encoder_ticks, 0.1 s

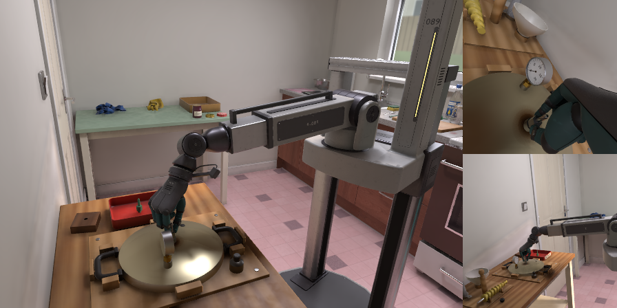R joints 15 84 95 23 -54 -41, 700 -102 931, -1 0 -100, 96 29 -1, 0, tips 14 36 121, 17 62 122, 7 32 76, -8 29 70, -16 30 59. Torso joints 694. Base. Camera 1066 520 1413, -63 -69 -35, -75 67 3
2221,3000,95,2314,1430,1582,0,14,36,121,17,62,122,7,32,76,-8,29,70,-16,30,59,694,0,0,2048

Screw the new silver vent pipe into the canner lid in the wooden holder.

2166,2997,72,2063,1516,2021,0,18,54,114,19,46,117,7,31,72,-8,28,66,-16,31,58,694,0,0,2048
